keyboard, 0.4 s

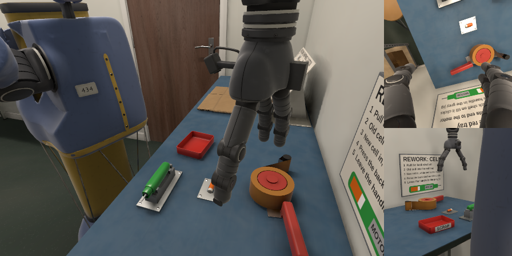R 88 205 266, 0 100 0, 64 0 77, 152, tips 0 -89 177, 15 87 179, -15 87 179. Camera 444, -2 48 88, 100 5 0

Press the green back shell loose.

> a38 f7 w16 q17 j1 x32 thumb 0 9 0 index 0 -14 0 middle 0 -14 0
